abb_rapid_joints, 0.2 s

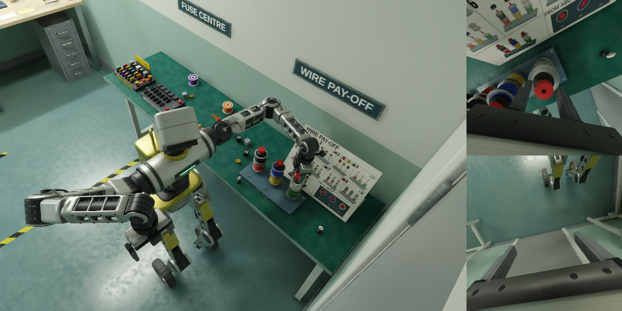R joints -4 128 40 111 -42 102 -138, 297 -274 437, 0 0 -100, 0 100 0, 110. L joints 57 87 -53 107 -90 94 70, 361 443 185, 0 -1 -100, 77 -63 1, 46. Torso joints 427. Base. Camera 712 -397 1315, -44 47 -77, 70 72 4
T_ROB_R: MoveAbsJ [-4.3,127.8,40.3,111.0,-41.6,101.8,-138.1], vmax, fine, tool0;
T_ROB_R: g_MoveTo 110.0;
T_ROB_L: MoveAbsJ [56.5,87.2,-52.9,106.8,-90.2,93.6,69.6], vmax, fine, tool0;
T_ROB_L: g_MoveTo 45.6;
Set_torso [427.4];
Set_base [0.0,0.0,0.0];

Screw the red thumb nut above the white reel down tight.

T_ROB_L: MoveAbsJ [55.9,87.2,-52.3,106.9,-90.4,93.5,92.9], vmax, fine, tool0;
